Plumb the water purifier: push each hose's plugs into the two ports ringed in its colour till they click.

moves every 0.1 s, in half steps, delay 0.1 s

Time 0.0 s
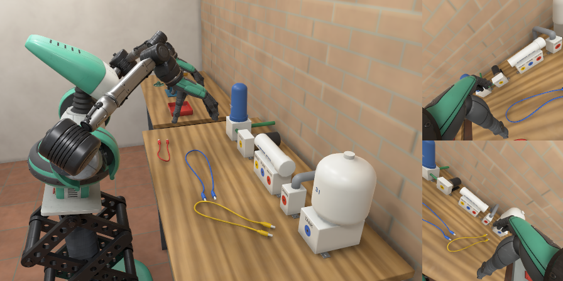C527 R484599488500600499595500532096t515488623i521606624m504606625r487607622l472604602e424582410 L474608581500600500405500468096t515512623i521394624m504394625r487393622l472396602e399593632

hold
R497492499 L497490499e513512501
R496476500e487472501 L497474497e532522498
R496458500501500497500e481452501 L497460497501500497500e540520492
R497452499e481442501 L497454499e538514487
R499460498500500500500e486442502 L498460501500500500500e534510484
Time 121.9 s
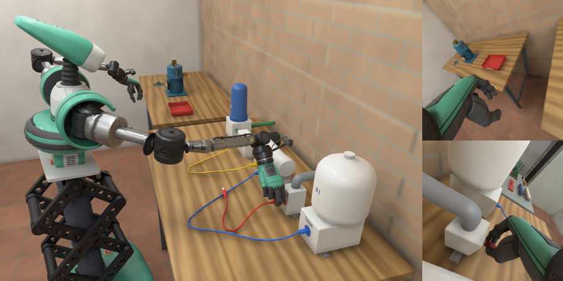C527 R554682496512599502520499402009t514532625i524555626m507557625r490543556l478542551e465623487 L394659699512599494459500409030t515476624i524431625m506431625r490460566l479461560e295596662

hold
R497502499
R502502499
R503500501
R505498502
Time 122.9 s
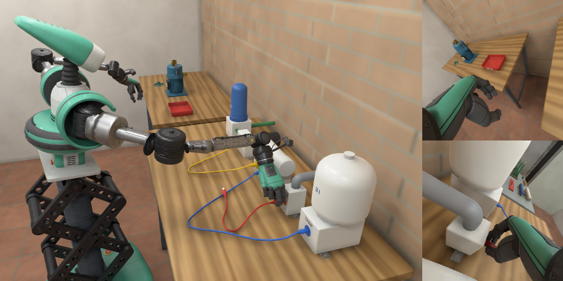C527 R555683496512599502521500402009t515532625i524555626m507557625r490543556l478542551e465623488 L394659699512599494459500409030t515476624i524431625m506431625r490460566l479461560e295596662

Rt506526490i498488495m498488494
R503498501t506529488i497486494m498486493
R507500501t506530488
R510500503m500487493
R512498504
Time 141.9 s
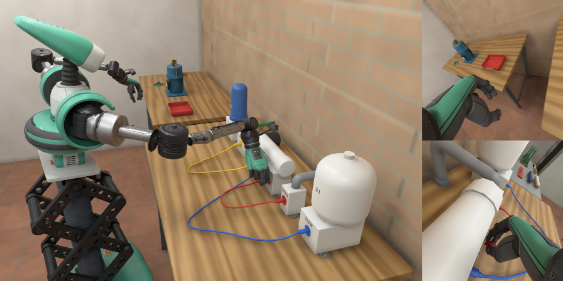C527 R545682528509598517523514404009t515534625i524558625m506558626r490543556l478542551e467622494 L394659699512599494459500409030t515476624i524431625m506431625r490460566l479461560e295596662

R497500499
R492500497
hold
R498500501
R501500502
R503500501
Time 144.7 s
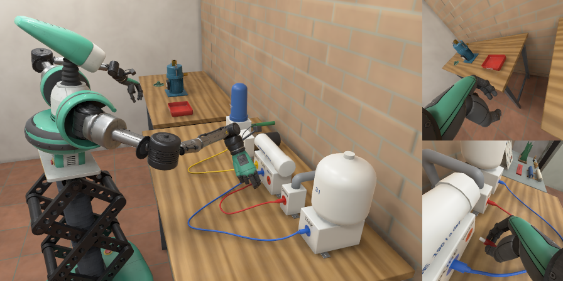C527 R538684526529593521523514404009t516534625i524558625m508558625r490543556l478542551e462623479 L394659699512599494459500409030t515476624i524431625m506431625r490460566l479461560e295596662

R512498502496498512500
R523494504495494524500
R532492509493492526500
R531494507493492525500
R519496505496494517500
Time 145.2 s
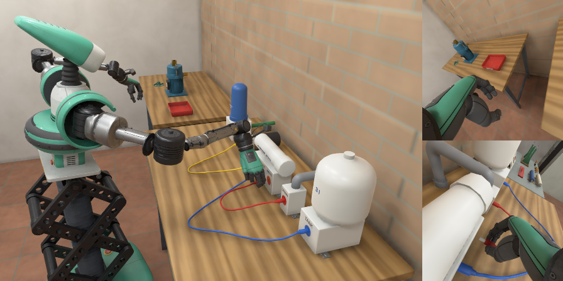C527 R542683527513597518525514404009t516534625i524558625m508558625r490543556l478542551e465623486 L394659699512599494459500409030t515476624i524431625m506431625r490460566l479461560e295596662

hold
hold
hold
hold
hold
R502498499
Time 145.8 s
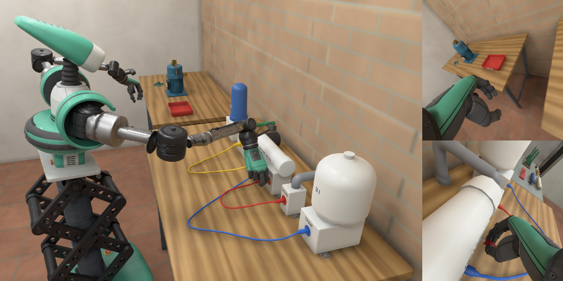C527 R544683528508598517526514405009t516534625i524558625m508558625r490543556l478542551e466623492 L394659699512599494459500409030t515476624i524431625m506431625r490460566l479461560e295596662

R504498500
R508498503
R508498503
R505498502i499493498
hold
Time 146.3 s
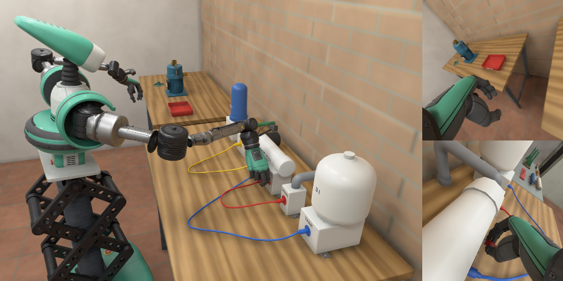C527 R545683528508598517526514405009t516534625i524558625m508558625r490543556l478542551e467623493 L394659699512599494459500409030t515476624i524431625m506431625r490460566l479461560e295596662

hold
hold
R496500500
R491498499
R493500499
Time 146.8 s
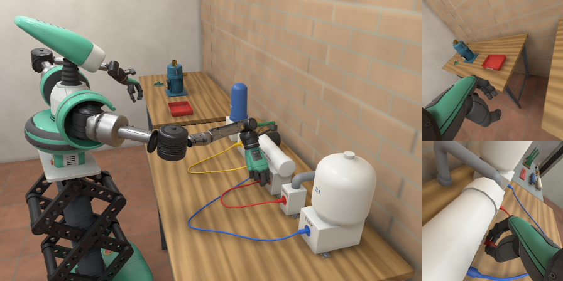C527 R544683528508598517526514405010t517534625i524558625m508558625r490543556l478542551e466623492 L394659699512599494459500409030t515476624i524431625m506431625r490460566l479461560e295596662

R499498498
hold
R502498499
R504500500e503492507
R507500501
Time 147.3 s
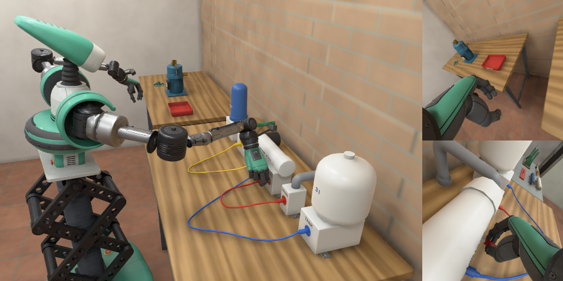C527 R545683527508598517526514405010t517534625i524558625m508558625r490543556l478542551e466623492 L394659699512599494459500409030t515476624i524431625m506431625r490460566l479461560e295596662

R507498501
hold
hold
hold
R490502497503502490500
R477504496504504483500
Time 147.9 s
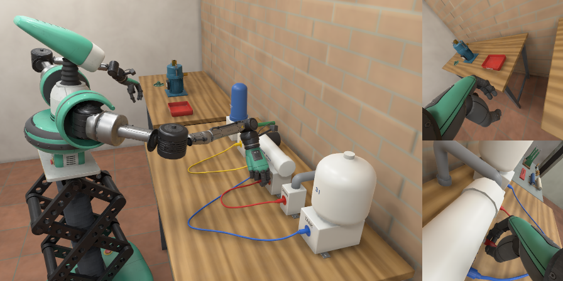C527 R545683528509598517526514405010t516534625i524558625m508558625r490543556l478542551e466622491 L394659699512599494459500409030t515476624i524431625m506431625r490460566l479461560e295596662

R469506493504504479500
R469504493506502478500
R474504495506502483500
R484502498504502488500
R494502500
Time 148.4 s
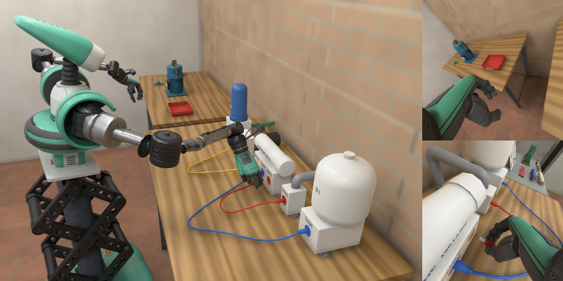C527 R539684526527594521526514405010t517534625i524558625m508558625r490543556l478542551e462622479 L394659699513599494459500409030t515476624i524431625m506431625r490460566l479461560e295596662

R498500501
hold
hold
hold
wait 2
R510496503497498510500
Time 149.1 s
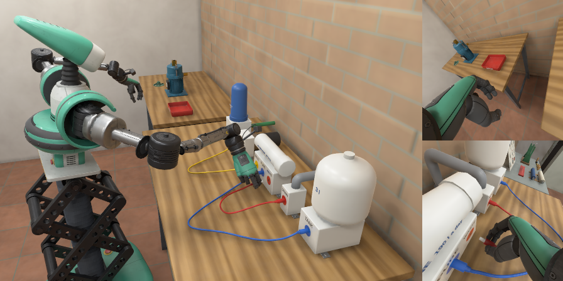C527 R538684526528594521526514405010t517534625i524558625m508558625r490543556l478542551e462622479 L394659699512599494459500409030t515476624i524431625m506431625r490460566l479461560e295596662

R521494504495496519500
R528492506494496522500
R526492507494496522500
R515494505497496514500
R504496500
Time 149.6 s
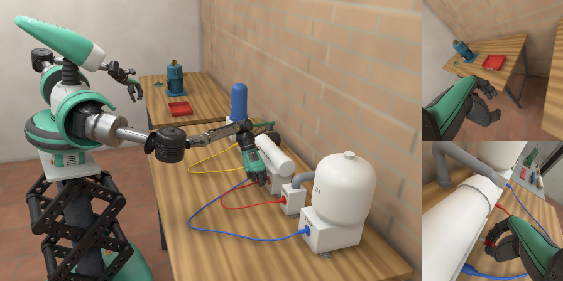C527 R544683528511598518527514405010t517534625i524558625m508558625r490543556l478542551e465622488 L394659699512599494459500409030t515476624i524431625m506431625r490460566l479461560e295596662

hold
hold
hold
hold
R503500501t502522492
R505500502
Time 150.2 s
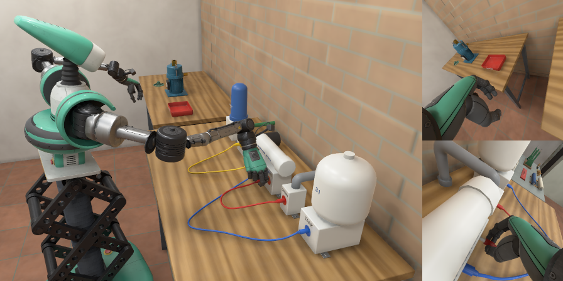C527 R544683528511598518528514405010t517534625i524558625m508558625r490543556l478542551e466622490 L394659699512599494459500409030t515476624i524431625m506431625r490460566l479461560e295596662

R508500503
R508498503
R505498502
hold
hold
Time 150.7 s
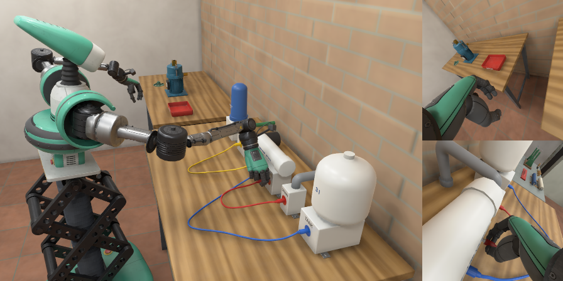C527 R545683528511598518528514405009t516534625i524558625m508558625r490543556l478542551e466622492 L394659699512599494459500409030t515476624i524431625m506431625r490460566l479461560e295596662

R496500500
R491498499
hold
R497496499
R500498500
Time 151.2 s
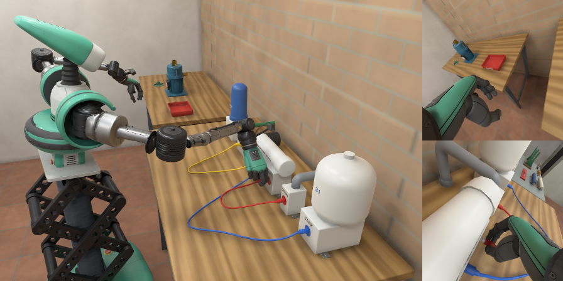C527 R544683528511598518528514405010t516534625i524558625m508558625r490543556l478542551e466622490 L394659699512599494459500409030t515476624i524431625m506431625r490460566l479461560e295596662

R503498501
R505500502
R508498503
hold
hold
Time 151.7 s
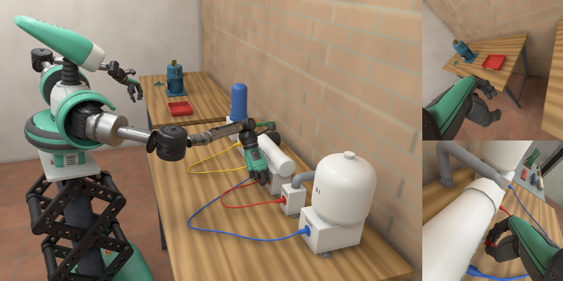C527 R545682528510598518528514405009t516534625i524558625m508558625r490543556l478542551e466622492 L394659699512599494459500409030t515476624i524431625m506431625r490460566l479461560e295596662

hold
hold
R497500499
R492500497
R494500496
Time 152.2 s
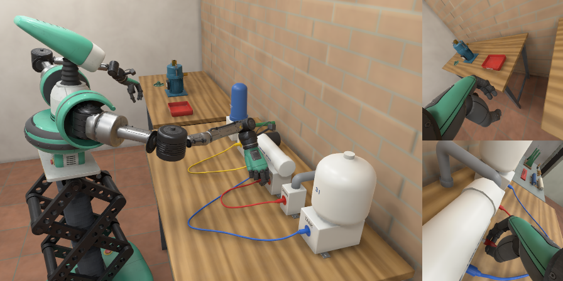C527 R544683528511598518528514405010t516534625i524558625m508558625r490543556l478542551e466622491 L394659699512599494459500409030t515476624i524431625m506431625r490460566l479461560e295596662

R499498496
R501498497
R504500499
R505500502
R508500503
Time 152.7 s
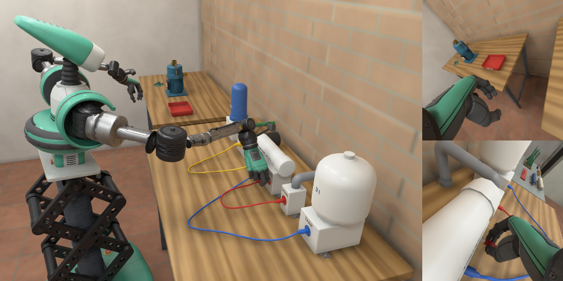C527 R545683528511598518528514405010t516534625i524558625m508558625r490543556l478542551e466622491 L394659699512599494459500409030t515476624i524431625m506431625r490460566l479461560e295596662

R505498502
hold
hold
hold
R491502499503502490500
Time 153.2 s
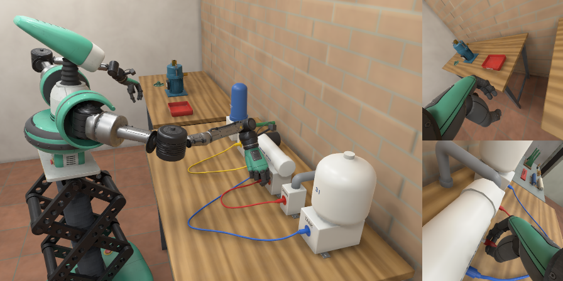C527 R545683528510598518528514405009t515534625i524558625m508558625r490543556l478542551e466622491 L394659699512599494459500409030t515476624i524431625m506431625r490460566l479461560e295596662

R481506495505504481500
R474508493506504478500
R474508495507502480500e484494455
R479506496505502485500e487494467
R486502497504502488500
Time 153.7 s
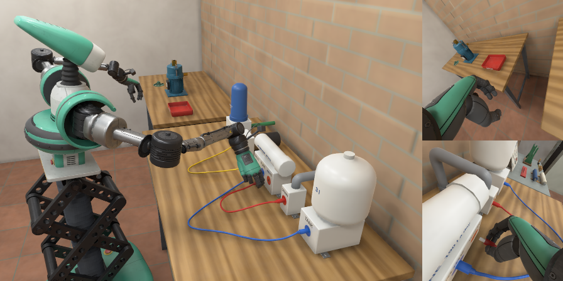C527 R540684527528594522528514405010t516534625i524558625m508558625r490543556l478542551e462622480 L394659699512599494459500409030t515476624i524431625m506431625r490460566l479461560e295596662

hold
hold
R500500500
hold
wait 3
R509496501497500510500
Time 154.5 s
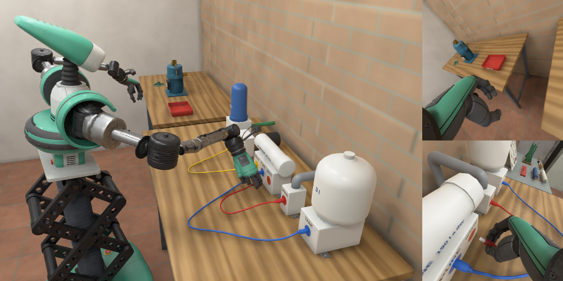C527 R539685527530593523528514405009t516534625i524558625m508558625r490543556l478542551e461622479 L394659699512599494459500409030t515476624i524431625m506431625r490460566l479461560e295596662

R519492503493498520500
R524490505492498527500t504522492
R521492504493498525500
R512494504495500515500
hold
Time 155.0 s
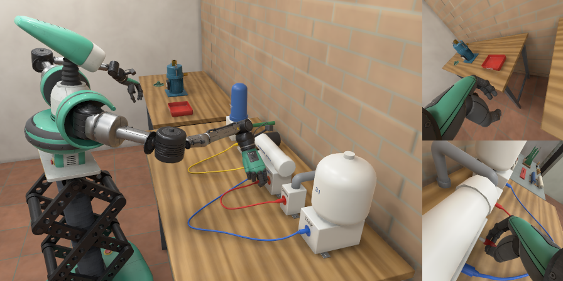C527 R544683528512598518527514405010t517534625i524558625m508558625r490543556l478542551e466622490 L394659699512599494459500409030t515476624i524431625m506431625r490460566l479461560e295596662

hold
hold
R503500501
R505502502
R508500503
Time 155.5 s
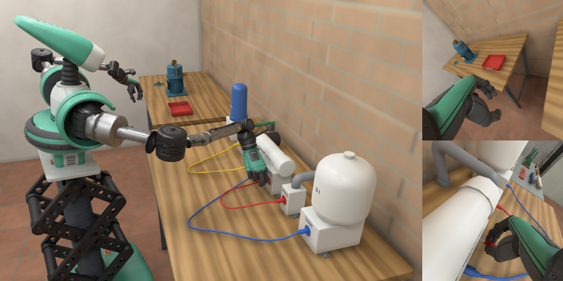C527 R544683528512598517526514404010t517534625i524558625m508558625r490543556l478542551e466622490 L394659699512599494459500409030t515476624i524431625m506431625r490460566l479461560e295596662

R508500503
R505498502
hold
hold
hold
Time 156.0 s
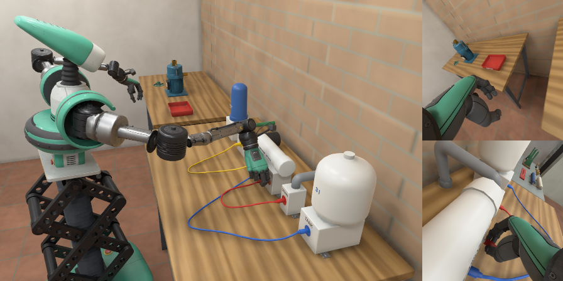C527 R545683528512598517526514404010t517534625i524558625m508558625r490543556l478542551e466622492 L394659699512599494459500409030t515476624i524431625m506431625r490460566l479461560e295596662

R504500500t503524491i498492497m497487494
R507500501t503526490m497486494
R510498503i498491497
R512498504m500488494
R514498503
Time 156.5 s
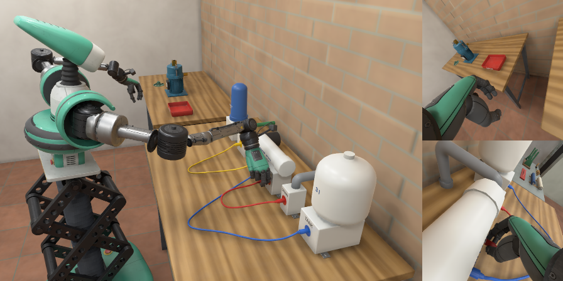C527 R547683528512598517526514404009t514534625i524558625m504558626r490543556l478542551e467622494 L394659699513599494459500409030t515476624i524431625m506431625r490460566l479461560e295596662

R514498503t505520493i499493497m501491495
R510500504t503507498i500498499m500496498
R506500504t502499500i500501500m500499500
R501500504t502498500i500502500m499500500
R497500503501502497500t502498500i500502500m500501500
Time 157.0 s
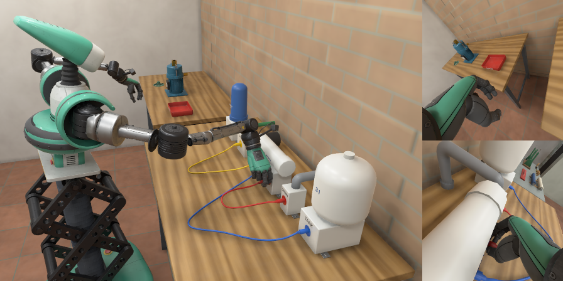C527 R548683528512598517526514404013t513532625i524560625m504560627r490543556l478542551e467622495 L394659699512599494459500409030t515476624i524431625m506431625r490460566l479461560e295596662

R487502501501514493500t501498500i500502500m500501499
R480502497503526486500t500495500i500505500m500505499r500499501l500499501
R474504495501532482500t501494500i500507500m501507499r500499502l500500503
R474504495501534482500t501499500i500502500m502503499r500498506l501498505
R477504496501534482500t501500500i500501500r500499504l501499503e499502492
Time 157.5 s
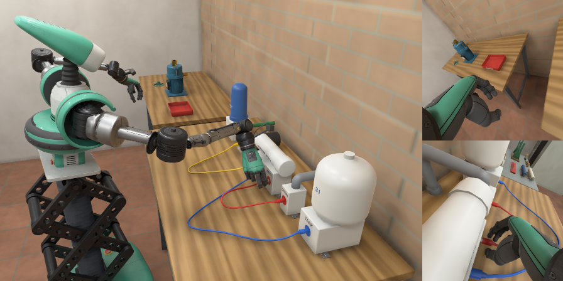C527 R543684528528595514506513401025t515527625i524566625m505567625r490541559l478541554e466624491 L394659699512599494459500409030t515476624i524431625m506431625r490460566l479461560e295596662

R480504497500532483500t500505500i500497500m501497500r500499507l501498506e499500496
R487502499500520489500t500506500i500495500m501495500
R496500500
Rt500505500i500495500m500495500
R503500501t500505500i500495500m500495500
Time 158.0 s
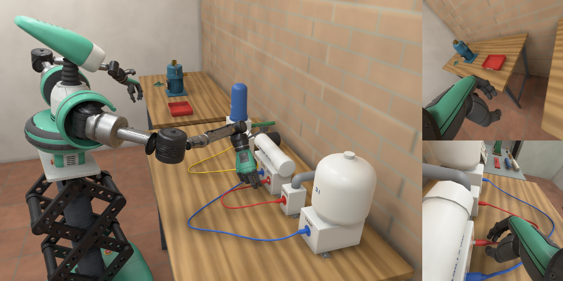C527 R541684527537592509492513401012t515534625i524560625m506562625r490540566l478539560e466624490 L394659699512599494459500409030t515476624i524431625m506431625r490460566l479461560e295596662

Rt500505500i500495500m500495500
Rt500503500i500494500m500494500
Rt500500499i500494500m500493499
Rt500502499i499498499m500497498
Rt501513496i498495497m499493496r500500499l500500499
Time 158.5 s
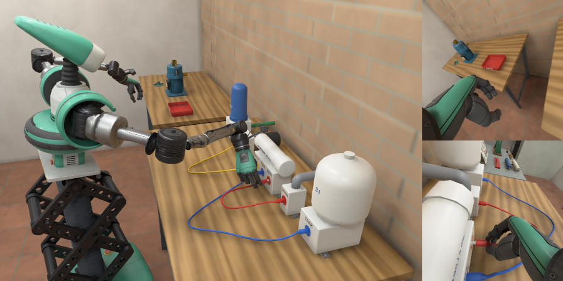C527 R541684527537592509492513401007t514534625i524554626m507558626r490540566l478539560e466624491 L394659699512599494459500409030t515476624i524431625m506431625r490460566l479461560e295596662

Rt502523493i497492496m499490495r500500497l501500497
Rt503528489i497488495m499487494
Rr500500497l501501497
Rr500500497l501501497
Rt505535482i496482492m499482490
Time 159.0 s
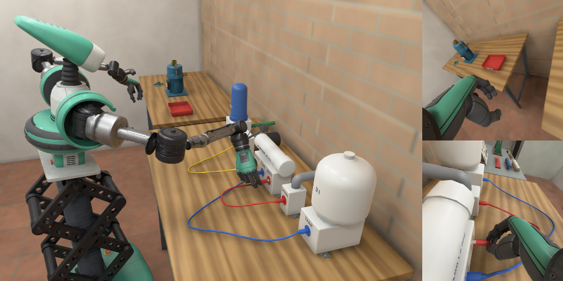C527 R541684528537592510493513401003t515538625i523555625m506558626r490540561l479540556e466624491 L394659699512599494459500409030t515476624i524431625m506431625r490460566l479461560e295596662

R503498501t507544473i495477489m498477487r500500497l500500498
R503498503t507545472i496476488m500477486l500500498
R506498504r500501497l500500498
R512498504l500501498
R517498504
